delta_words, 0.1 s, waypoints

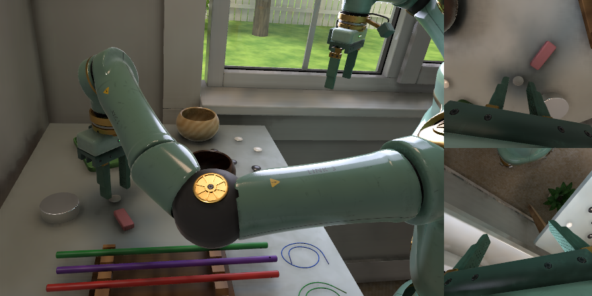R 312 262 889, 0 100 0, -59 0 -81, 110. L -163 405 568, 0 100 -1, -58 -1 -81, 34. Camera 437, 4 48 88, 100 -8 0

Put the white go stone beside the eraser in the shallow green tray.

R right 0 L left 2 down 17 away 1 cw 1
